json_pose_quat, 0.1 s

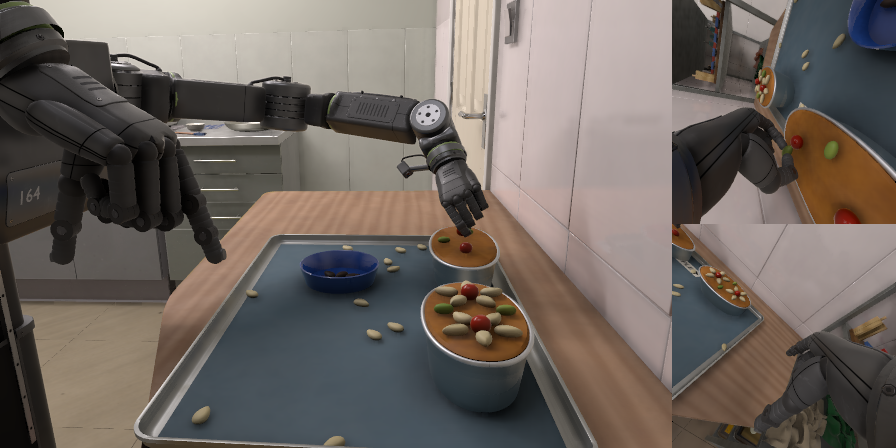R 419 -309 1166, 0 0 -100, 99 13 0, 61, tips 12 -11 103, 13 89 104, 5 36 62, -8 33 55, -18 33 50. L 654 233 1016, 46 -3 -89, 5 100 -1, 2, tips 15 -28 90, 16 -47 92, 5 -37 56, -8 -35 50, -18 -34 46. Base. Camera 607 -600 1273, -19 94 -28, 98 19 -2
{"right": {"position": [0.419, -0.309, 1.166], "rotation": [0.000, 0.661, 0.751, 0.002], "gripper": 0.061, "thumb": [0.012, -0.011, 0.103], "index": [0.013, 0.089, 0.104], "middle": [0.005, 0.036, 0.062], "ring": [-0.008, 0.033, 0.055], "little": [-0.018, 0.033, 0.050]}, "left": {"position": [0.654, 0.233, 1.016], "rotation": [0.239, 0.022, 0.971, -0.010], "gripper": 0.002, "thumb": [0.015, -0.028, 0.090], "index": [0.016, -0.047, 0.092], "middle": [0.005, -0.037, 0.056], "ring": [-0.008, -0.035, 0.050], "little": [-0.018, -0.034, 0.046]}, "base": [0.000, 0.000, 0.000]}

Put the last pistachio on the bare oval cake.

{"right": {"thumb": [0.012, -0.010, 0.104], "little": [-0.018, 0.033, 0.049]}, "left": {"position": [0.679, 0.262, 1.013], "rotation": [0.243, -0.009, 0.970, 0.002], "gripper": 0.000, "thumb": [0.015, -0.032, 0.089], "index": [0.016, -0.044, 0.090], "middle": [0.005, -0.038, 0.056], "ring": [-0.008, -0.035, 0.049], "little": [-0.018, -0.034, 0.045]}}
